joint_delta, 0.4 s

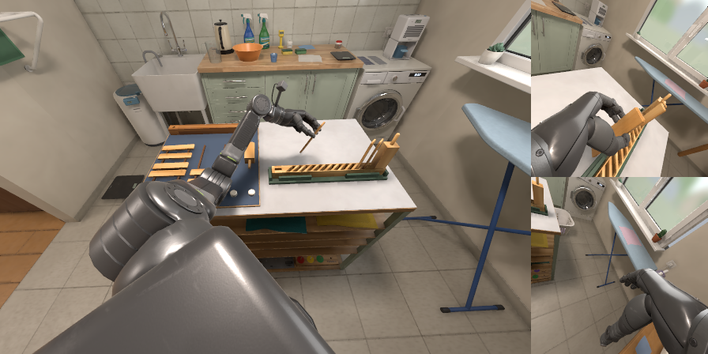R joints 3 81 46 119 89 -103 23, 317 -439 1193, 0 0 -100, 100 0 0, 96, tips 15 -12 123, 21 106 124, 4 106 125, -13 107 122, -28 104 102. L joints 29 37 12 84 76 -74 33, 554 353 1027, 18 -87 -46, -96 -26 12, 27, tips 15 -25 124, 24 -67 125, 6 -66 125, -10 -43 56, -22 -41 51. Torso joints 323. Base. Head 48 48. Camera 53 58 1412, 43 50 -75, 74 -67 -2

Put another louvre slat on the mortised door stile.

Rt500500500 L589363475336577560363485t502480494i499511497m499510496r500500500l500500500 B500500500 E500500
